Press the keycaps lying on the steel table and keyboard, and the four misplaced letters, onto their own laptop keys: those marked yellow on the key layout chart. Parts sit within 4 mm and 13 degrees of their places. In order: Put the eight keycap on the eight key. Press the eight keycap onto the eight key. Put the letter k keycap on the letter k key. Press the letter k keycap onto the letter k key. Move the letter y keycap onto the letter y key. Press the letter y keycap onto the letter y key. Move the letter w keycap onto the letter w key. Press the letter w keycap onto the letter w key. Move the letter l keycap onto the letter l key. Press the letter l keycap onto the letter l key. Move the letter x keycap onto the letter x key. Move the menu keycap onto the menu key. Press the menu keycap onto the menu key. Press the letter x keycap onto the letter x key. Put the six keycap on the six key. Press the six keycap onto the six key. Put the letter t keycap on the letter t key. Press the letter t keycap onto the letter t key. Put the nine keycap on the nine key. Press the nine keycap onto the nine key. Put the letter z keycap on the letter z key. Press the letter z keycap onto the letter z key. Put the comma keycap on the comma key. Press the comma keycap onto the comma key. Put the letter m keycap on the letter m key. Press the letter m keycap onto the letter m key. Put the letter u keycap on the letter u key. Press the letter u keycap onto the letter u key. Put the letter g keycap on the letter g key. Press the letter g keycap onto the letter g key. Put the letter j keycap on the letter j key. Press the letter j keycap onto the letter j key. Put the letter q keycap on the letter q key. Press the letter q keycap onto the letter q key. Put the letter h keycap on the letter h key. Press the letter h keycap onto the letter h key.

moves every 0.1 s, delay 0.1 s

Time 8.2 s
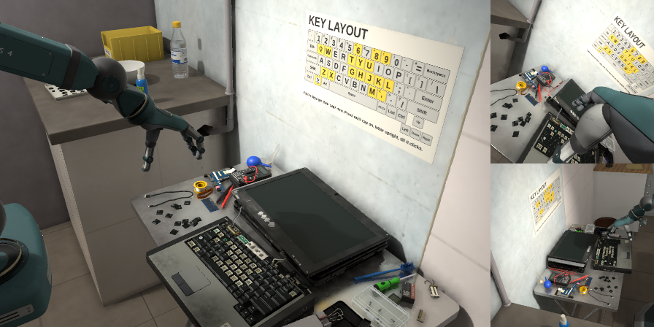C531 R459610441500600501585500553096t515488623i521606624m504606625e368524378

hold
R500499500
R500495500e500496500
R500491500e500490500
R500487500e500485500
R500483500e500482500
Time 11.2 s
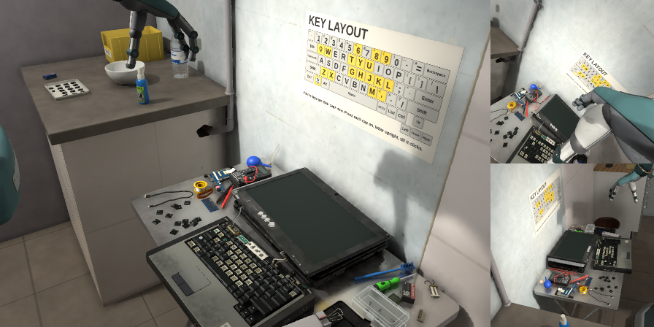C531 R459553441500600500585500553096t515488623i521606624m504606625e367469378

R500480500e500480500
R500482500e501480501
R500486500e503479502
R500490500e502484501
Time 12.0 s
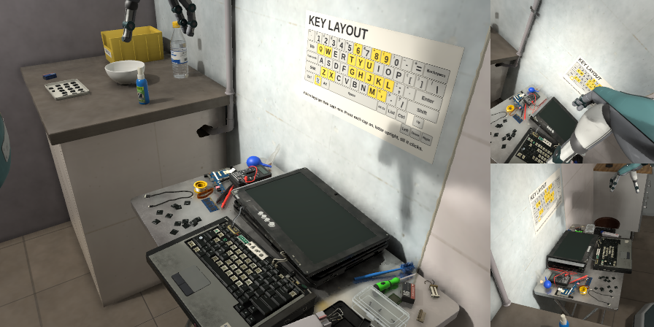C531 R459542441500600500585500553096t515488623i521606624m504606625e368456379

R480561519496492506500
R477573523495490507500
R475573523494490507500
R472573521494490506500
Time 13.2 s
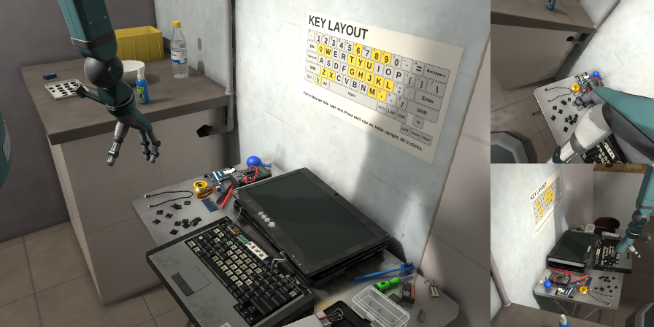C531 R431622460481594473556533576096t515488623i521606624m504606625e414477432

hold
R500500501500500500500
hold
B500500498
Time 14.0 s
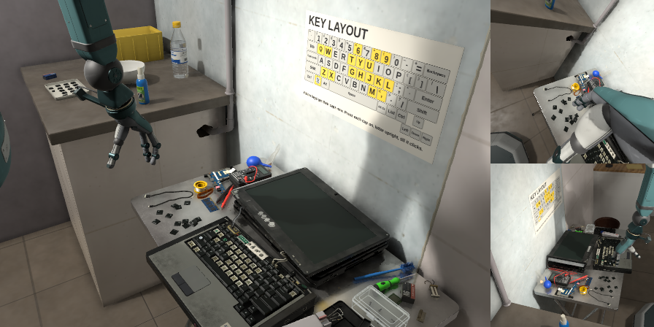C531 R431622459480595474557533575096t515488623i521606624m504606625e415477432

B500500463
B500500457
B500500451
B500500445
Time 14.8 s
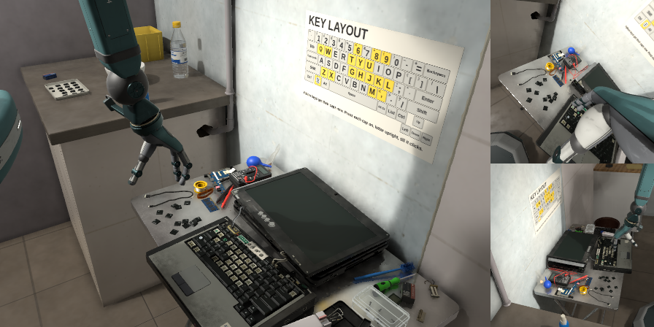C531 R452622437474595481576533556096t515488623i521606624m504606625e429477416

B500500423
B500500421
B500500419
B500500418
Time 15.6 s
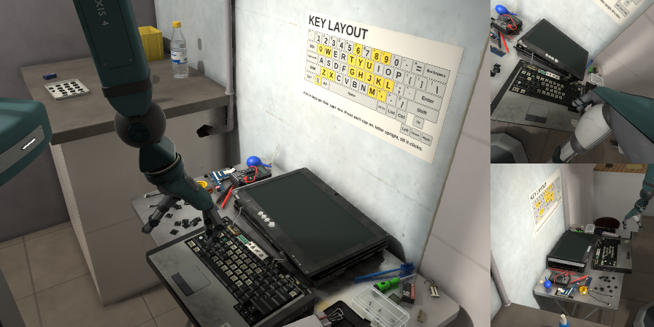C531 R470622391468595495594533513096t515488623i521606624m504606625e439477383

B500500422
B500500424
B500500428
B500500433
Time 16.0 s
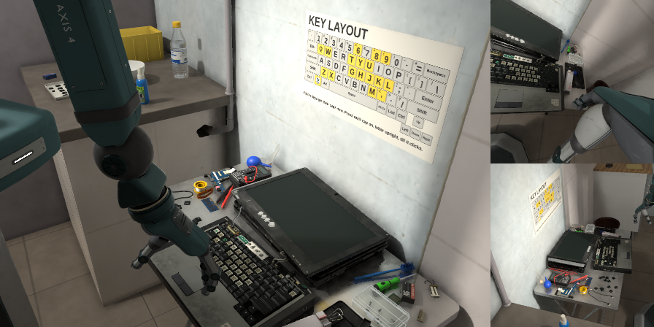C531 R470622366468595503594533491096t515488623i521606624m504606625e438477365

B500500438
B500500443
B500500448
B500500454
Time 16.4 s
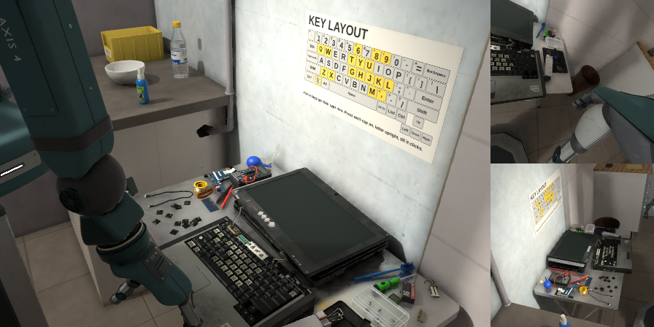C531 R465622346469595509590533473096t515488623i521606624m504606625e434477352

B500500461
B500500468
R500500501 B500500475
B500500482
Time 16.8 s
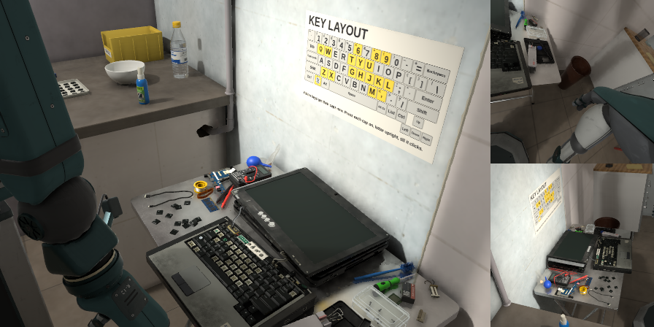C531 R461622335470595513586533462096t515488623i521606624m504606625e430477344

B500500489
B502500496
B509500500
R501500500 B521500501
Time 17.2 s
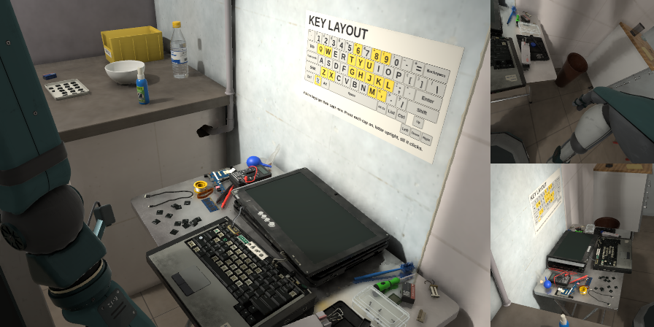C531 R459622331471595514585532458096t515488623i521606624m504606625e429477342

B534500500
B546500499
B554500499
B559500499
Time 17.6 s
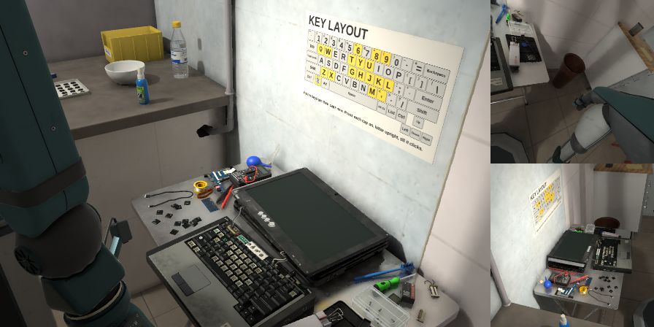C531 R468622321471595514585532458096t515488623i521606624m504606625e439477331

B562500499
B561500499
B556500499
B549500499
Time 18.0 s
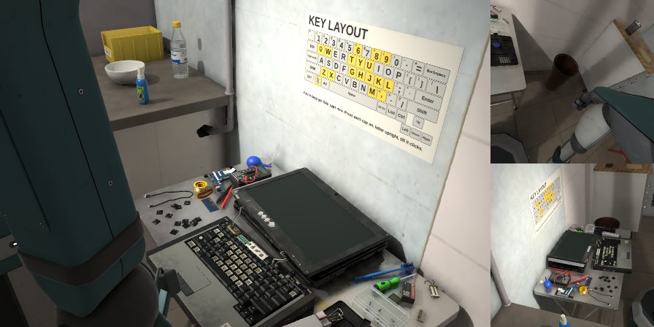C531 R486622301471595514585533458096t515488623i521606624m504606625e456477311

B539500500
R499499500 B527500500
B514500500
B504500503
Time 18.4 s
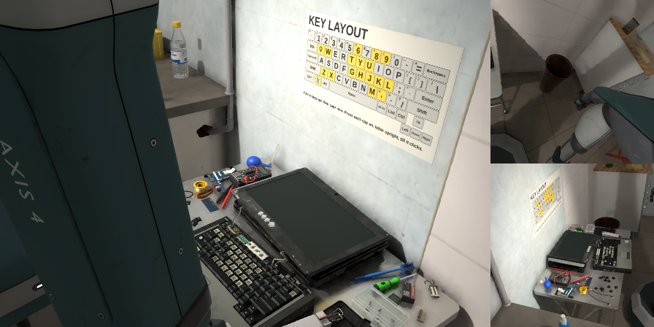C531 R498622287471594515585533458096t515488623i521606624m504606625e468477298

B500500511
B499500523
R501500500 B500500534
R500500501 B500500544
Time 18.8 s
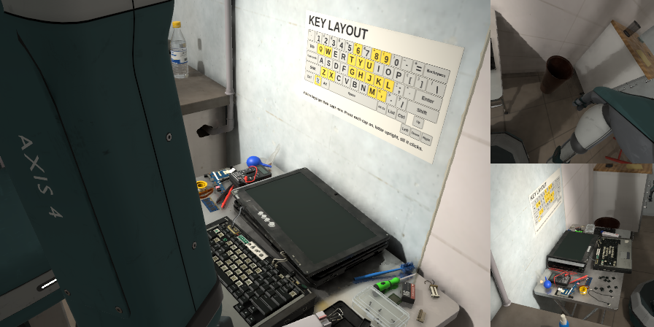C531 R500622290470595513586533461096t515488623i521606624m504606625e469477299

B500500553
B500500561
R500500500 B500500568
B500500573
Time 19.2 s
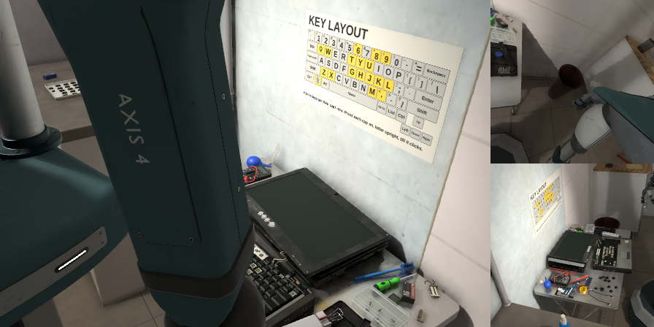C531 R505622305469595509591533475096t515488623i521606624m504606625e474477310

R500500501 B500500576
B500500577
B500500577
B500500575
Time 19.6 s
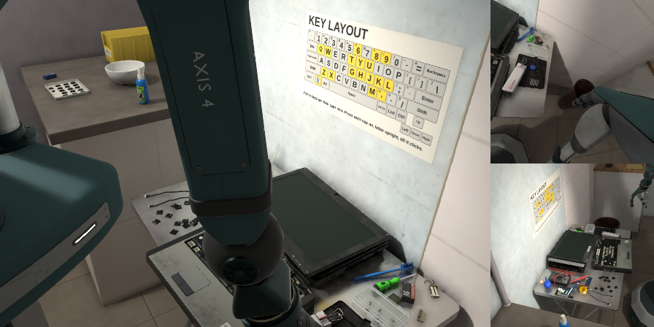C531 R510622328467595501594533496096t515488623i521606624m504606625e478477326

B500500572
B500500567
B500500561
B500500553
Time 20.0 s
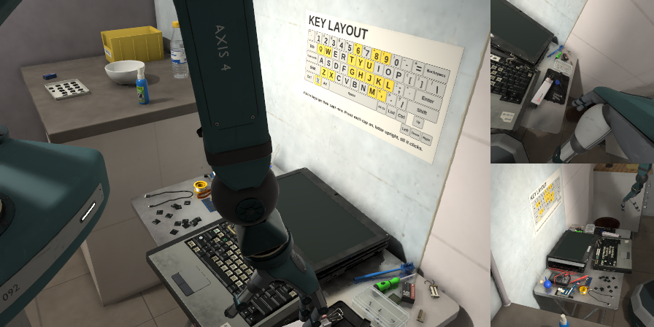C531 R508622351468595494593533517096t515488623i521606624m504606625e478477342

B500500544
R500500499 B500500533
B500500522
B500500511
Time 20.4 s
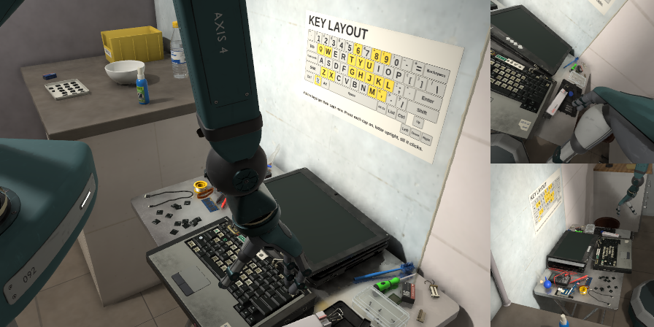C531 R505622365469595490590533530096t515488623i521606624m504606625e476477351

R501500499
hold
R500500500
hold
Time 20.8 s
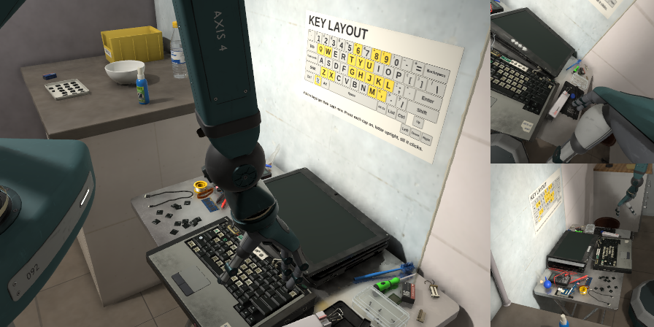C531 R505622366469595489589533532096t515488623i521606624m504606625e476477352

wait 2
Rm500498500
Ri498500500m500481499
Ri496500500m500456485
Ri495500500m501444462
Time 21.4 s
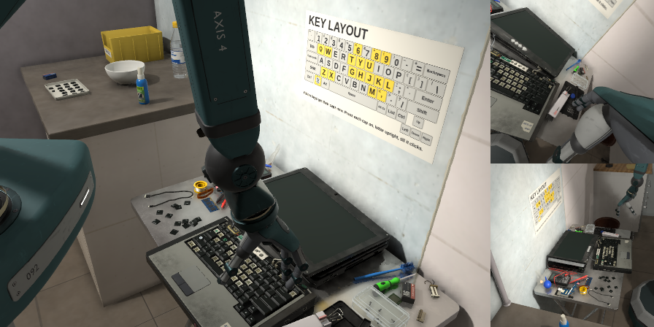C531 R505622366469595489589533532096t515488623i521606624m504602625e476477352

Ri496500500m502457456
Rm502480467
Rm501495486
Rm501498493
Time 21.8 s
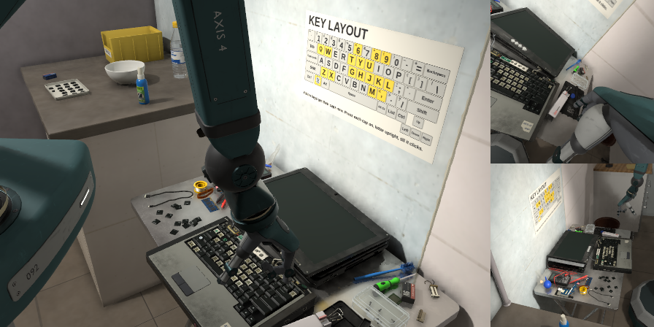C531 R505622366469595489589533532072t515488623i516605624m506544582e476477352

Rt500501501i500498501m500500495
R495505511500496500500t500512502i500484500
R487514529500490500500
R481520541500486500500t500514501
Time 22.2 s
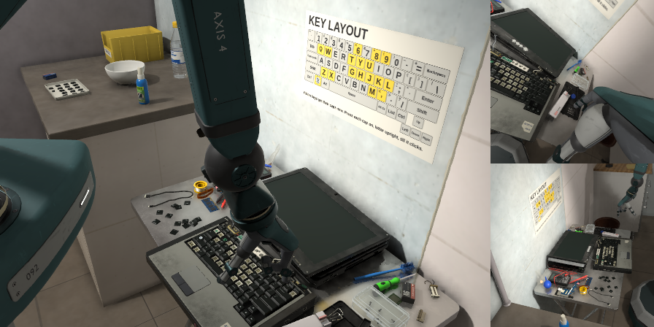C531 R504623368470595488588532534068t515489623i516601625m506543575e476478354

R479521545500485500500i500489486
R479520545500485500500i500488483
R479520545500486500500t500501497i501490485
R479520546501486500500t500505493i501491494
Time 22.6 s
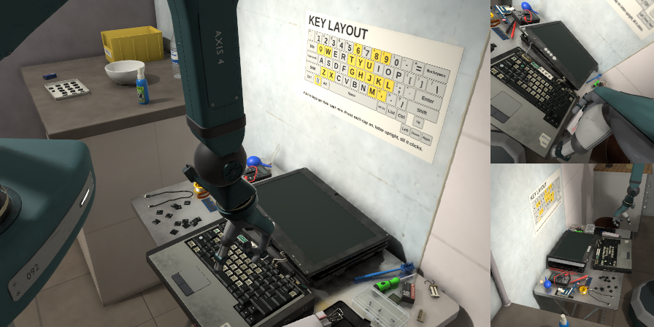C531 R496632386473594481579533552043t515504625i516580614m506544574e477486369

R478520547501486500500t500510485i501490499
R478520546501487500500t500511484i500495500
R478520545501488500500t501509488i501496500
R483515534501491500500t501509494i500498500
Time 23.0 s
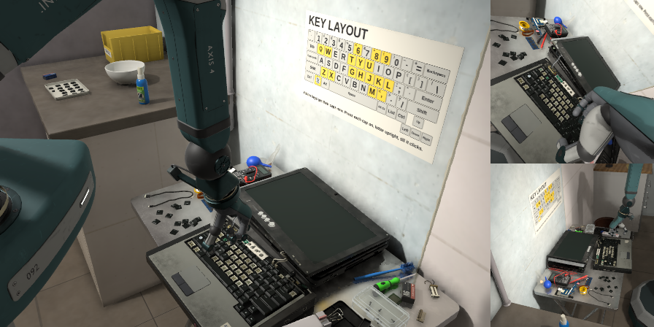C531 R488640405477594476566533567028t516514612i517570608m506544574e473495384

R491506516t501510498
R497501504t500501499i501496499
Rt500505498i501491496m500500497
Rt501502500i500501500m500500501
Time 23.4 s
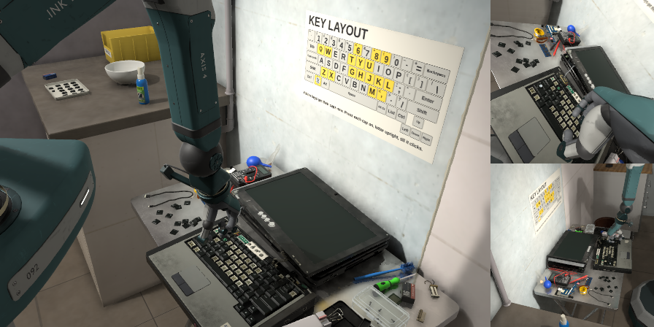C531 R484644413479595475561533573017t517523607i517567608m506544574e470499391

Ri499503501m500500501
Ri499505502
R491504510502498499500
R478512525506496498500
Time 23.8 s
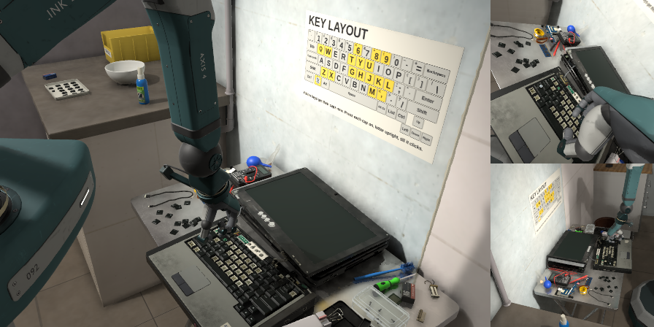C531 R484644414479595475561532573015t518526607i517567607m506543574e470499391

R470517535508496498500
R468517538509496498500
R468517537509495498500
R467517538510496499500
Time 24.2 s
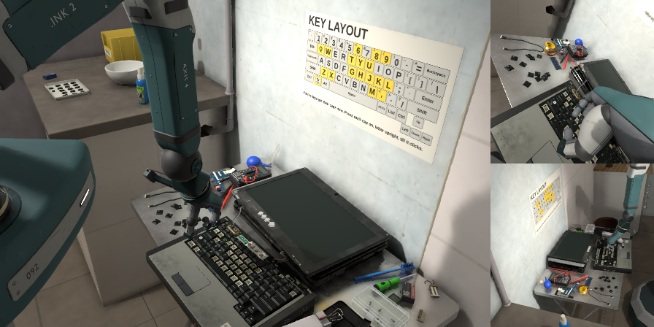C531 R473651427483597484557523579015t518526607i517568608m506544574e462506400

R467517538510497500500
R467517538510497501500
R467517538510497501500
R466517538510497501500
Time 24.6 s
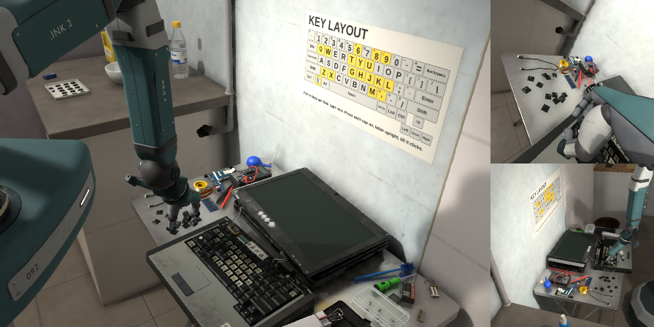C531 R459659444484599496552512585015t518526607i517568608m506544574e452516410

R466517538510497502500
R467517537510498503500
R476513527508499502500
R489506512
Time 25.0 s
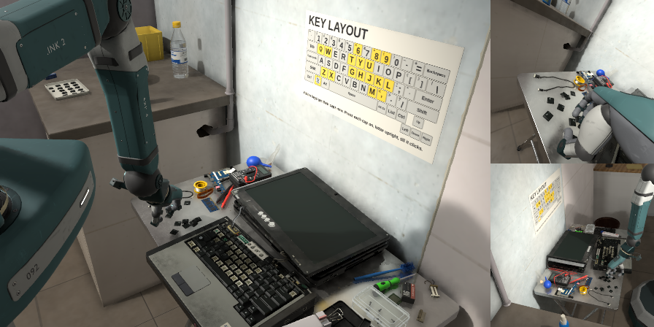C531 R445666461481598509548501588015t518526607i517568608m506544574e441528416

hold
hold
hold
hold
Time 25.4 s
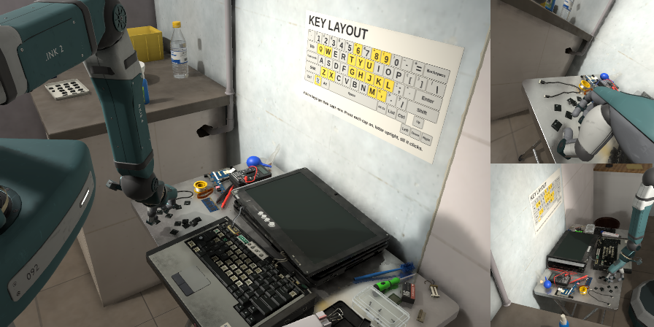C531 R443668464481597512548498588015t518526607i517568608m506544574e439531416

hold
R495506503500499500500
R490513506500498500500
R491515506
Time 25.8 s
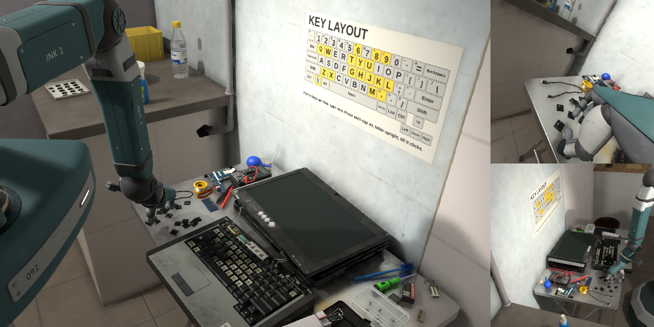C531 R441670465480597512547498588015t518526607i517568608m506544574e439532417

R494514505501499500500
R496511502
R498507501500500500500
R500504500
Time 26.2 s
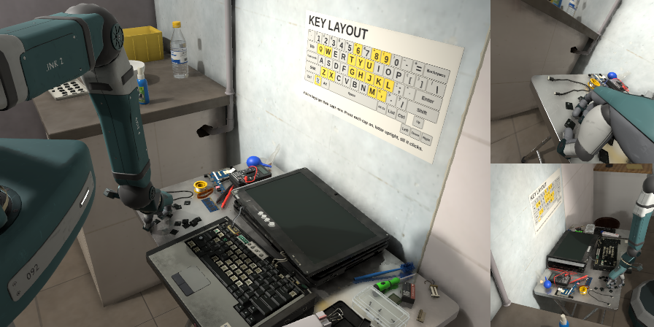C531 R439675467480597512545498589015t518526606i517568608m506544574e437538417

hold
Rt499500501
hold
Rt500504501i501495500
R500502500
R500501500t500504501
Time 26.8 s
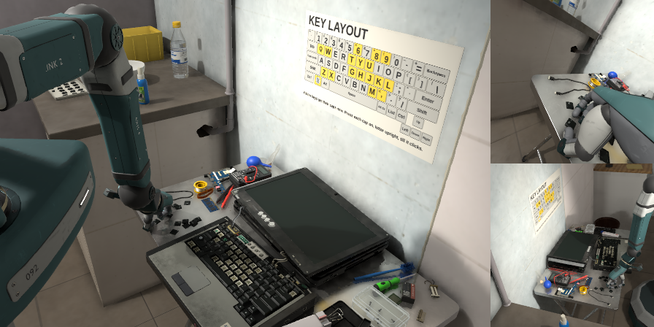C531 R439675466480597512546499589013t518527606i518566608m506544574e437539417

R500501500i500495500
Rt500502500i500495500
Rt499502500i500495500
Rt500503500i501495500
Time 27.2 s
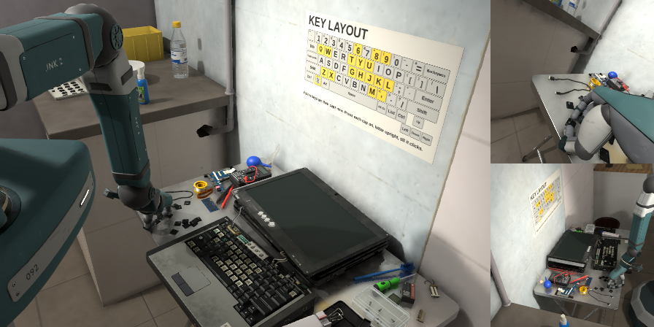C531 R438675466480597512545499589006t518530606i518560608m506544574e437539417

Rt499500500i500499499
R500501500500499499500t500502499i501498498m500500498
R498502500498495496500m500500497
R497501499497491494500t500503499i501496498
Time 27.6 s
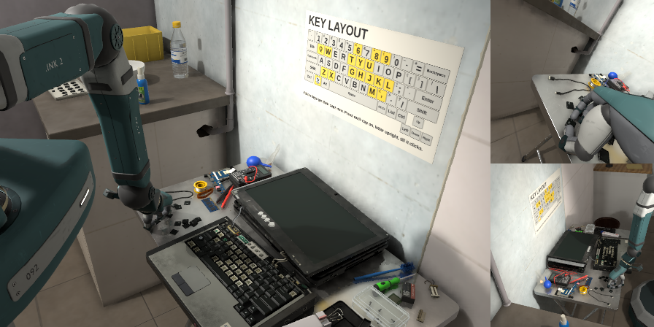C531 R438675466481597511544498590006t518531606i518560608m506544574e437539417

R497501499497489492500m500500497
R497501498497489493500
R498501498498493495500m500500497
R499501499
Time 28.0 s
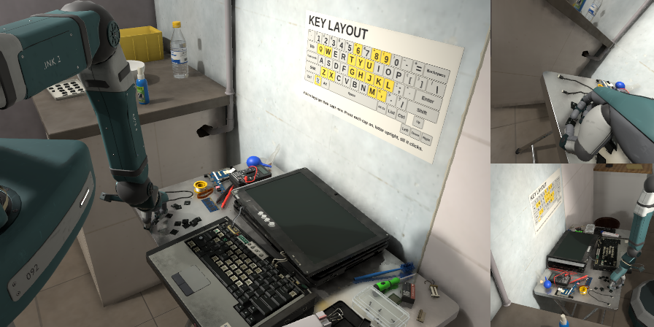C531 R438675466490599505530499595005t518532606i519561608m506544570e435537418

Rt500501499m500500497
hold
Ri500496499
Rt500501500i500499500m500500501
Rt500499500i500501500
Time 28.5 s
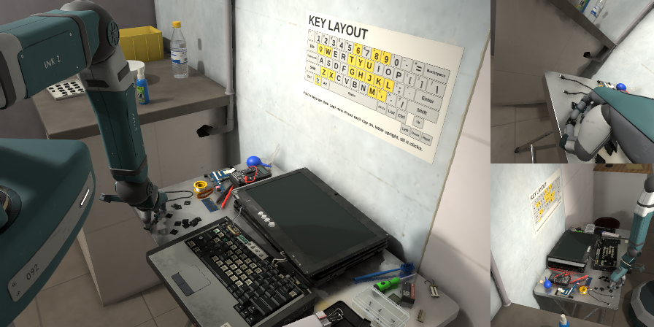C531 R437675466490599505529498596005t518532606i518561608m506544567e435537418

Rt500496501i500504500
Rt500494501i500506500
Rt499493500i499508500m500500503
R500501499t499493501i499507500m500500504
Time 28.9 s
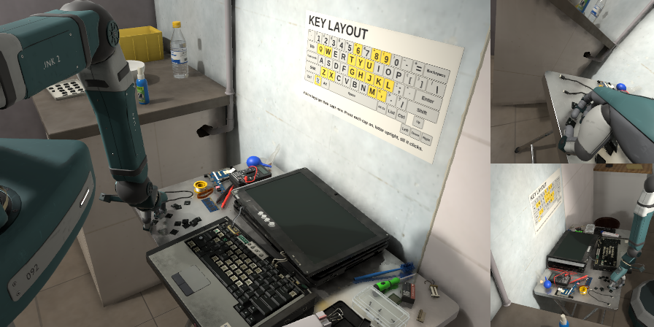C531 R437675466490599504529499596010t518529606i518565608m506544568e435537418

Rt499494501i499505500m500500505
Rt499496501i499503500
Rt499500500i499499499
Rt500503500i500496499m500500499
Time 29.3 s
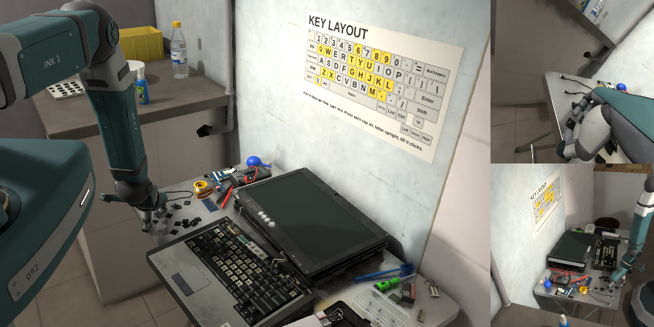C531 R437675466490599504529499596018t517524606i517571608m506544573e435537418

Rm500500497
Rt500503500
Rm500500497
Ri500499500m500500497
Rt500503501i500496501m500500504
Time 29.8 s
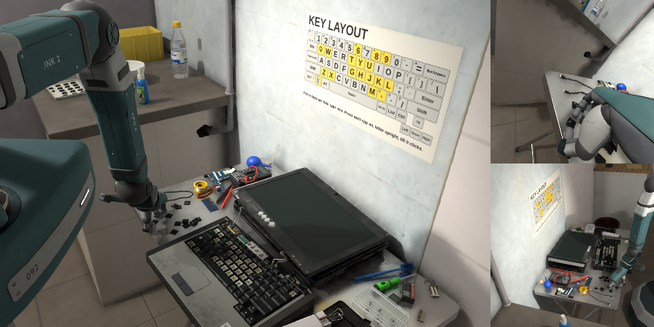C531 R437675465490599504529499596013t517527606i517567607m506544570e435537418

R501500501501504502500t500503501
R501499501502506505500t500504501i500496501
R501500501501505503500i501495500
R501502500t501503500i501495500
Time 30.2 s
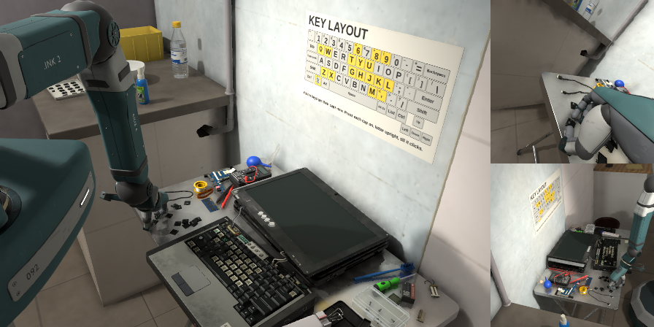C531 R437675466487599506534499594008t517530606i518563608m506543574e435537418

Ri501495500
R500501500500500500500t500498500i500499499
Rt500500499i500498498m500500498
Rm500500497
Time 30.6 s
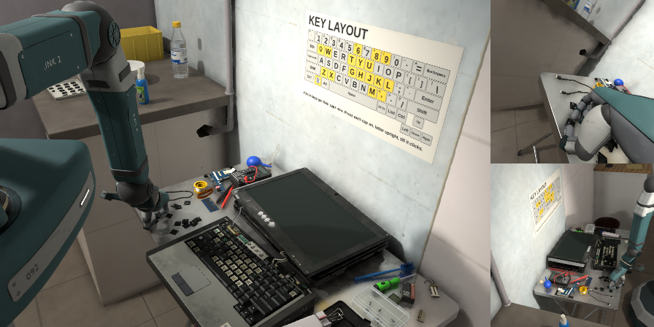C531 R438675466486599506535499594006t518530606i518560608m506544574e435537418

R500501499t500502500i500497500
Ri500497500m500500497
R500498499m500500497
R500493500
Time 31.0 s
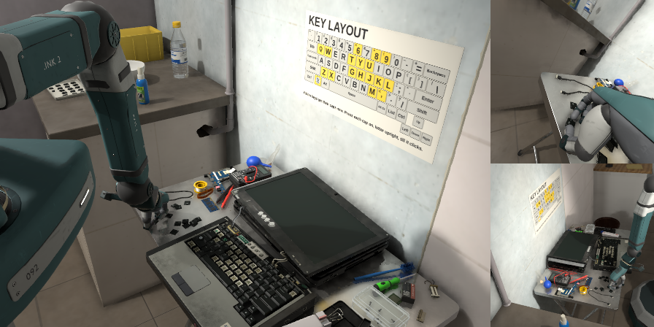C531 R437675466486599506535499594006t518531607i518560609m506544571e435538418

R500484500
R500479500
R500485500
hold
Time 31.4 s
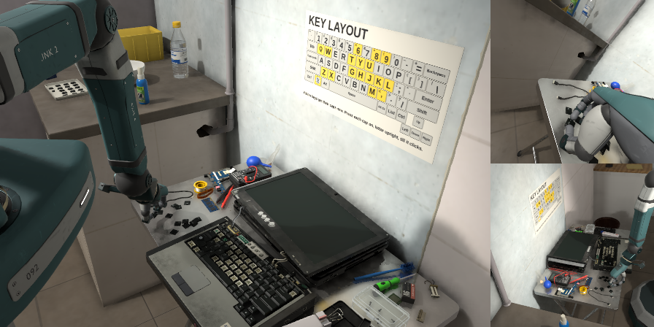C531 R438668466486599507535499594006t518531607i518560609m506544569e435532417

hold
hold
R501477499
R503455498
R507448495500501500500
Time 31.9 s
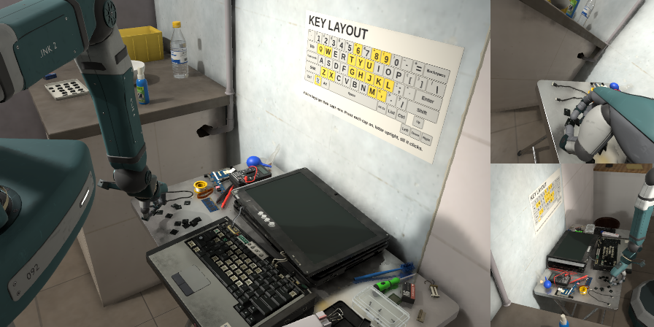C531 R438664466486599506535499594006t518531607i518560609m506544569e435527416

R511452491500503500500
R523468484499505500500
R535485475499508499500
R542494471499509499500
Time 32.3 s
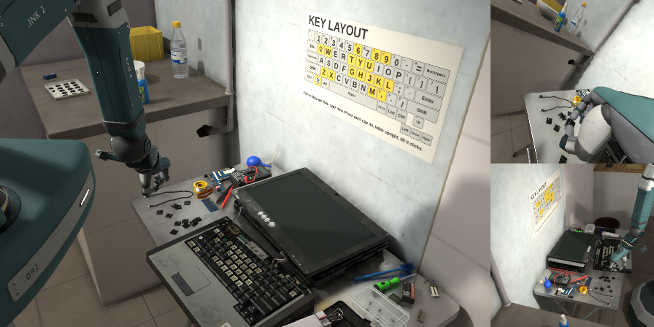C531 R444645462487599507539499592005t518531607i518560609m506544569e438508411

R544498470499510499500
R544500469500511499500
R544500468500511499500
R544500468499511499500
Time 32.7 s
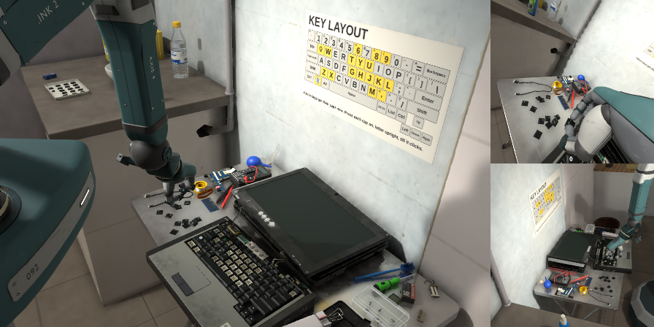C531 R462643449489599508553499585005t518531607i518560609m506544569e451505406

R545500468499511499500
R545500469499511499500
R545501468499512499500
R545502468499512499500
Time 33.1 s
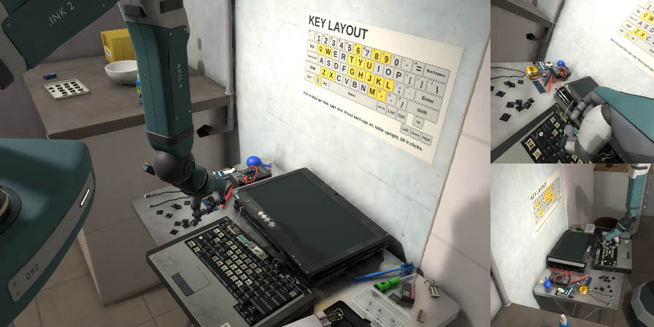C531 R480643435492599509566499575005t518531607i518560609m506544569e463504399

R543505469499511499500
R536519474499509499500
R528534480499507499500
R520545486499505499500
